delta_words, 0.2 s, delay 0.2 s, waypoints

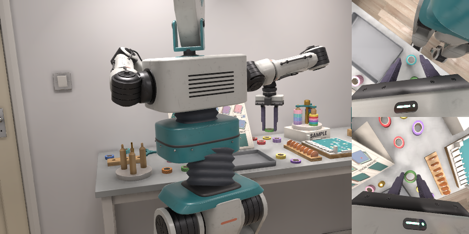R 442 395 1660, 0 100 0, 90 0 -44, 44. L 100 447 1379, 28 94 -19, -56 0 -83, 66. Base. Camera 509, -1 19 98, 100 5 0

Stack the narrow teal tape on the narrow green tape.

R right 0 ccw 1 close 14 L down 36 near 2 tipaway 0 close 1 B500500500
